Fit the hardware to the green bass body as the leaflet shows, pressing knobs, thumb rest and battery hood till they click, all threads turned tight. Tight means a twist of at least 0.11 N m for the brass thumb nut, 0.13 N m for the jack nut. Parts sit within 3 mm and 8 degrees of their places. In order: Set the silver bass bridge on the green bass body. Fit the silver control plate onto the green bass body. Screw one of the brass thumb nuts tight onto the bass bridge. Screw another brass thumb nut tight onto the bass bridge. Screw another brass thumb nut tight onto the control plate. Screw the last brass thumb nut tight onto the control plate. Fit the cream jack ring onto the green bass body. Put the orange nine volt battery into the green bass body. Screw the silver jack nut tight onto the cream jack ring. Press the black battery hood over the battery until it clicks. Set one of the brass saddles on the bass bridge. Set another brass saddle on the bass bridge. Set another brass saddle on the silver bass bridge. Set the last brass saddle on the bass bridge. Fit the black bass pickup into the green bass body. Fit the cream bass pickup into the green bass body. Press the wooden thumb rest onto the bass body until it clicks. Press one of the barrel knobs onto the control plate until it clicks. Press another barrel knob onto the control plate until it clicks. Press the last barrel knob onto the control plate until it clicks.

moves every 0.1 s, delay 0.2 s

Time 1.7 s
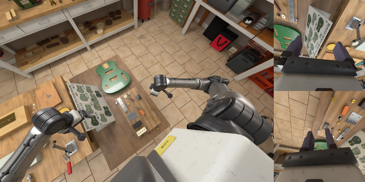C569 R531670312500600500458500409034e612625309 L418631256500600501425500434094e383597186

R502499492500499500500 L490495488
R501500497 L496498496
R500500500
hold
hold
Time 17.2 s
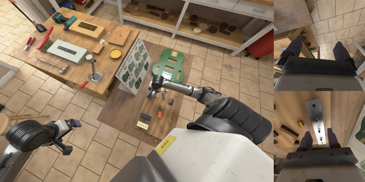C569 R532691325500600500408500538046e608638295 L411627247500600500425500434094e382592172

R500511500
R500505500
hold
hold
R500500500500500500460
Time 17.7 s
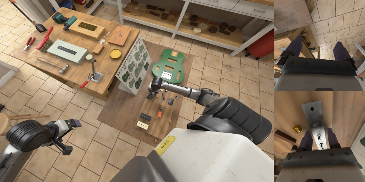C569 R532697325500600500408500539046e607640293 L411627247500600500425500434094e382592172

R500500500500500500460
R500500500500500500460
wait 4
R500500500500500500462
hold
hold
hold
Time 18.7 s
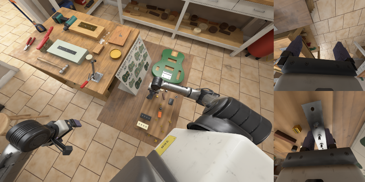C569 R532697325500600500408500539033e607640293 L411627247500600500425500434094e382592172

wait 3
R500491500
R503481501
R514473509
R527469518
R541476527
R549487532
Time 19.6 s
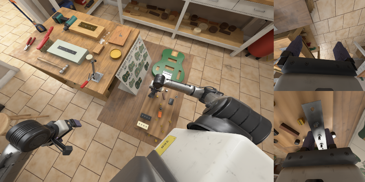C569 R536689327500600500408500539033e610637295 L411627247500600500425500434094e382592172

R552494533
R553496533
R553498533
R553498534
R552498534
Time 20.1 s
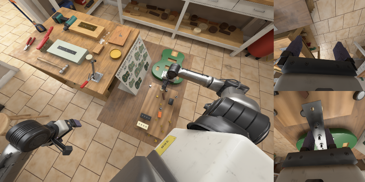C569 R563683344500600500408500539033e626619298 L411627247500600500425500434094e382592172

R552499533
R550503531
R544507528
R529512518
R514514509
